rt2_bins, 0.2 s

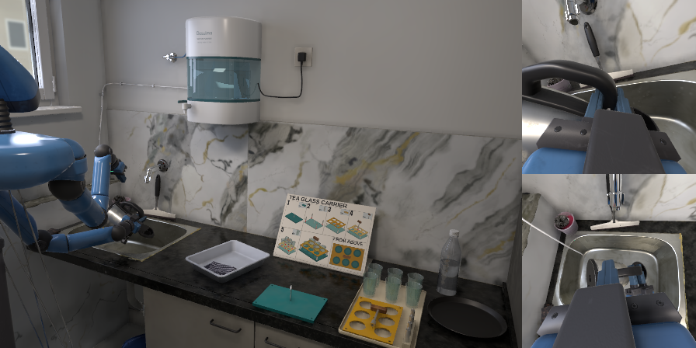R 665 8 288, 66 7 -74, 11 -99 0, 0. L 691 -71 86, 99 11 0, 10 -87 -49, 23. Base. Camera -991 -1300 810, 92 32 -23, 33 -94 2

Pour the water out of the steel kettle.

0 128 128 128 128 128 128 254 128 128 128 128 128 128 255 128 128 128
